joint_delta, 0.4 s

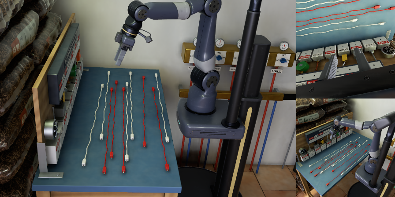R joints -26 12 75 -6 74 18, 484 180 340, 34 6 -94, -14 99 1, 41. Torso joints 484. Base. Camera 448 1558 900, -7 -88 -47, -100 4 6

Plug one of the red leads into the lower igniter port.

R486549534472341502488
